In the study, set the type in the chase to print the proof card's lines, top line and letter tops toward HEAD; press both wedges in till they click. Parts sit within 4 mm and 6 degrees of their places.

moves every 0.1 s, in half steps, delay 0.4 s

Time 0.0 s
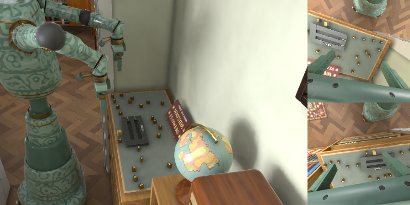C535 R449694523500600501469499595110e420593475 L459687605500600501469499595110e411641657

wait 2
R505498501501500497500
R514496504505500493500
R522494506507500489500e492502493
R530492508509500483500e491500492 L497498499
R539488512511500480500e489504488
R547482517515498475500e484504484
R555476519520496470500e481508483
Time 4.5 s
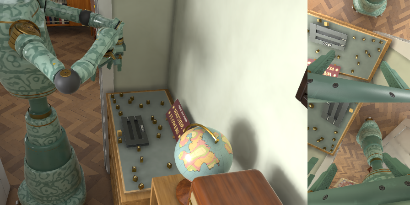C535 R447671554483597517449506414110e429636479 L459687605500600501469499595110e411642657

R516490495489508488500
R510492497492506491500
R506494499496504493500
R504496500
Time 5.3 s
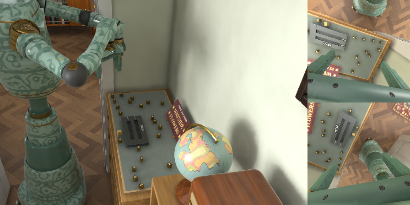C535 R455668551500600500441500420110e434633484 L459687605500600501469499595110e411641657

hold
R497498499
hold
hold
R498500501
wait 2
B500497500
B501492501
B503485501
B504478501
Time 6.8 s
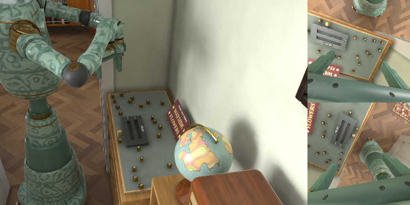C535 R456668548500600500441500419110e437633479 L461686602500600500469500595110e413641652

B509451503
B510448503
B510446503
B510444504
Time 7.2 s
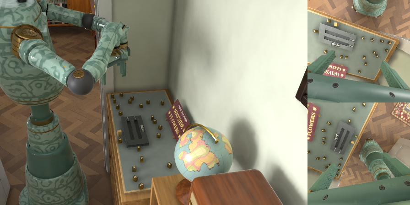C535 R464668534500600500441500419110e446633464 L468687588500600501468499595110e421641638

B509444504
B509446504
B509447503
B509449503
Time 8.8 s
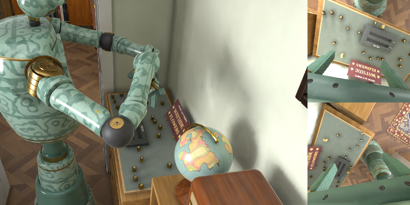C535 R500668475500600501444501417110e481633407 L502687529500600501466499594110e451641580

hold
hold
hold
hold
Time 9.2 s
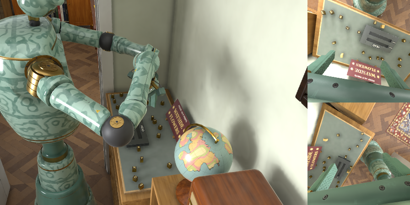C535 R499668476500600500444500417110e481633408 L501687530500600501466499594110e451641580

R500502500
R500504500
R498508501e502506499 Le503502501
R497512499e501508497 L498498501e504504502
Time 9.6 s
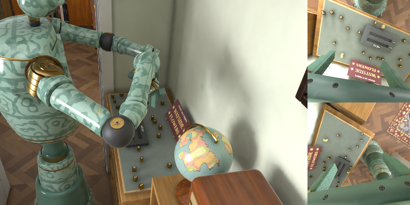C535 R499668476500600500444500417110e481633408 L501687530500600501466499594110e451641580

R499516498e501512497 Le504506502
R500518500e502516499 Le504506502
R498522501e503520501 Le506508503
R498524501e502524499 Le506508503
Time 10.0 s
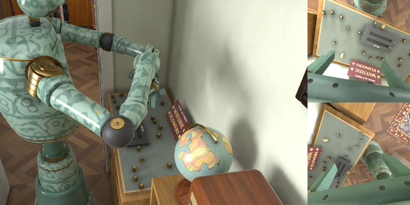C535 R499669476500600500444500417110e481634407 L501687529500600501466499594110e452642580

R500526500e502526499 Le506506503
R500530500e502528499 Le506508503
R497534499e502532499 L498498501e506510503
R500536500e502534499 Le506510503
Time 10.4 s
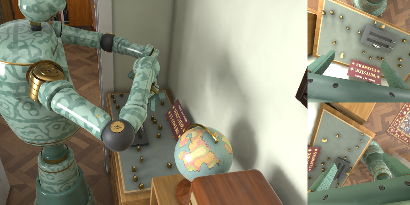C535 R499674476500600500444500417110e482638407 L501687529500600501466499594110e453644581

R500536500e502534499 Le508506502
R498540501e503536498 Le508508502
R498542501e503538498 Le508508502
R500544500e503540498 Le508508502
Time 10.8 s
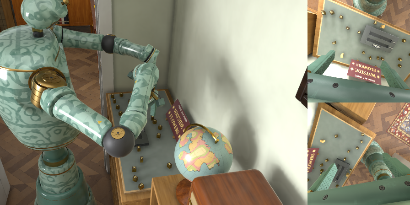C535 R499681476500600500444500417110e482645407 L501686530500600501466499594110e454645582

R499542498e503542498 Le508508502
R497544499e504544500 Le508510502
R498542501e504544500 Le508510502
R500542500e504542500 Le507508500
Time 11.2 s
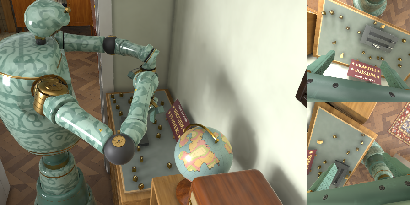C535 R499689476500600501444500417110e483653407 L501686530500600501466500594110e456647583

R500540500e504540500 Le507508500
R500538500e506538499 Le507508500
R500540500e507542500 Le507508500
R498544501e506546499 Le507510500
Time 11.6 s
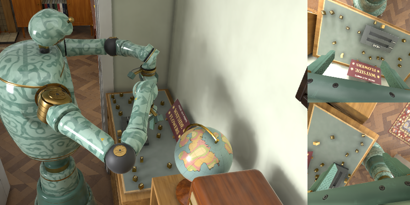C535 R499699476500600500444500417110e483662406 L501686530500600501466500594110e457649583

R498546501e506546499 Le506510499
R498544501e506544499 Le504508500
R500542500e506544499 Le504508500
R500540500e506544499 L498500501e503508498
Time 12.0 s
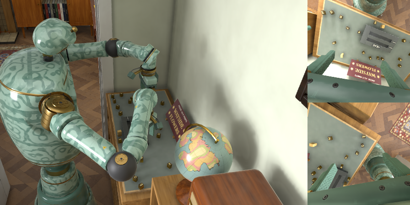C535 R499708476500600500444500417110e485671406 L501686530500600501465500594110e458651584

R497540499e506542499 Le503510498
R497538499e507540500 Le503510498
R498536501e509540499 Le502510496
R500532500e510540501 Le502510496
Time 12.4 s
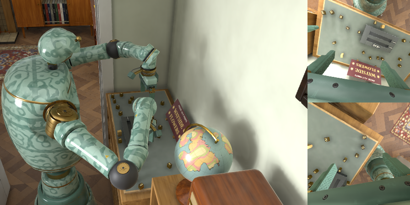C535 R499717476500600501444500417110e486680406 L501686530500600500465500594110e459653584

R500530500e509536499 L497502499e502508496
R499526498e507530500 Le502506496
R497524499e504524500
R497522499e503522501 Le502506496
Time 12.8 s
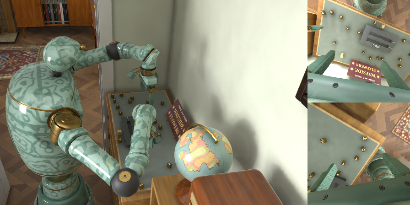C535 R499725476500600501444501417110e488689406 L501686530500600500465500594110e460655583

R498518501e503518501 L500500500e501504497
R498516501e503516501 L500502500e501506497
R500510500e503512501 L500502500
R500506500
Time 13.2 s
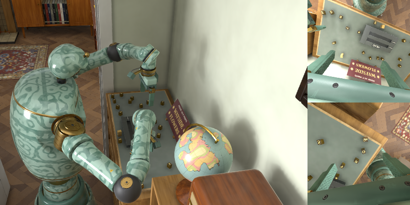C535 R499731476500600501444500417110e489694406 L501686530500600500465500594110e460657583

hold
hold
hold
hold
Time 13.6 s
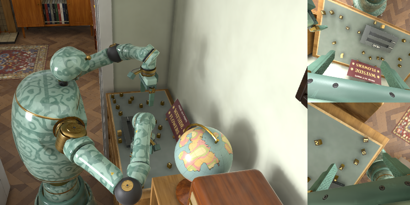C535 R499734476500600501444500417110e489697406 L501687529500600500465500594110e460657583

R498506501e502504499 L498506501501500502500e487474501
R498518501e504516500 L500518500e470448501
R500526500e506526499 L501526502e475462501
R499522498e504524500 L501522502e490494503
L498508501
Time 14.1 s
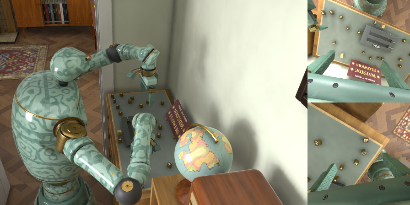C535 R499734476500600501444501417110e489697406 L501687529500600500466500594110e459655583

hold
hold
hold
hold
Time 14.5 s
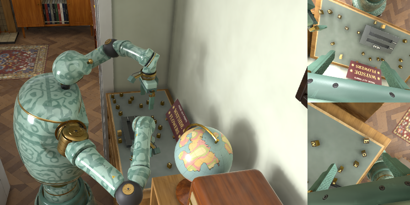C535 R499739476500600501444500417110e490702405 L502691530499600501466499594110e456651583

R500504500500490500495 L503510505499510498494
R498506497498476501481 L505522513499524498478
R497510495498452501500 L513540527499546498500
R499514494500432500481 L520558539500566500479
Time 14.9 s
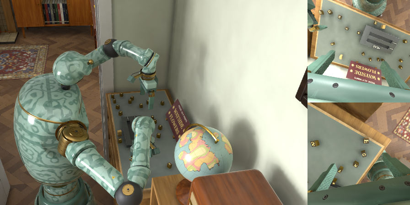C535 R499738476500600501444501417110e490701405 L501691530500600501466499594110e456651583

R499518491500416500500 L523572547500582500500
R499518491500408500481 L526580552500592500479e524608546
R498518489500404500500 L527584554499596498500
R497520490500402500482 L528586556500596500489
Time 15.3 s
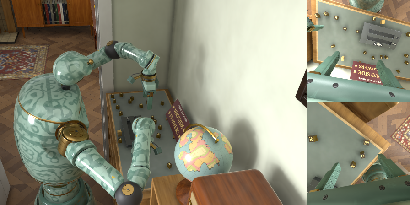C535 R499740475500600500466500406077e489701404 L504697534501600500489500599074e460660589

R497520490500400500500 L527584554500596500500
R497522490500400500500 L527584554500598500500
R498522489500402500500 L528584556501596497500e492584518
R498520489500402500500 L528584556501596497500e489580513
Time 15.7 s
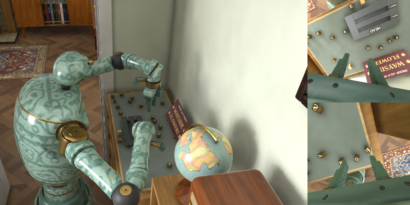C535 R499744473500600500532500405039e487699401 L509715545500600499553500585035e464683598

R498518489500402500500 L527584554501598497500e488576507
R498520489500402500500 L528584553499596498500e485578497
R498522489501402502500 L526576549499588498500e485566495
R497520490501402502500 L521568544502578499500e489552493
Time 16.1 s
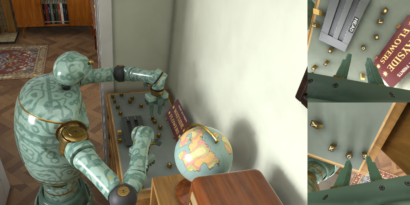C535 R499749471500600499587500450035e484699399 L515732556500600499595500531035e462702601

R498518489500410500500 L515548530501556497500
R499516491500420500500 L510528517501536497500
R499512494500442500500 L504510507501518497500
R498506497500466500500 L501502502
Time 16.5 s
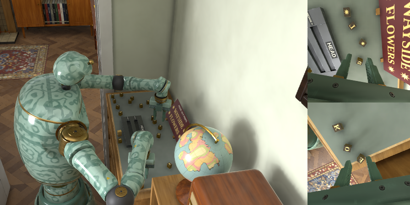C535 R499754469500600500598500519035e482698397 L520750567499600499594500465035e460716601

R499502498500484500500
hold
hold
hold
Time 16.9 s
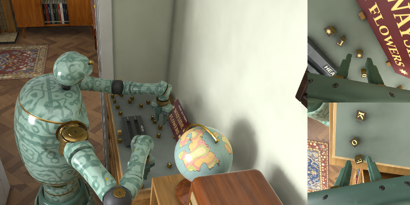C535 R499757467500600500576500565035e481698396 L522755571500600499583500444035e459719600

hold
hold
L499498498
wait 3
L502504503500498500500
L506512506500496500500
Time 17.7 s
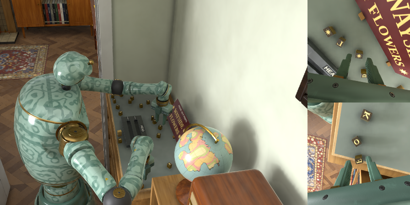C535 R499757467500600500573500568035e481698396 L522755571500600500583500444035e459719600

L506518506
L505518504500498500500
L502520503
L501520502
L498516501
